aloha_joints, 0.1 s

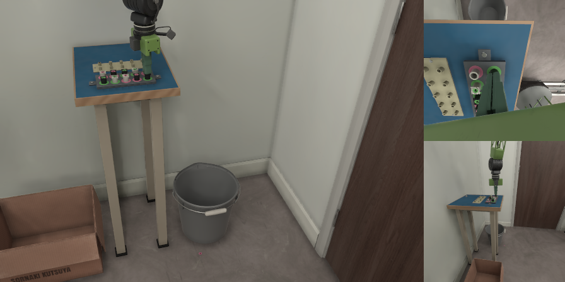R joints 9 62 97 0 21 21, 890 -135 824, 0 0 -100, -50 -87 0, 0. Torso joints 816. Camera -46 -848 1401, 73 37 -58, 47 -88 4
[0.161, 1.083, 1.689, 0.003, 0.370, 0.359, 0.00, 0.816]

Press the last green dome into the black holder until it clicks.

[0.161, 1.084, 1.689, 0.003, 0.370, 0.359, 0.00, 0.816]
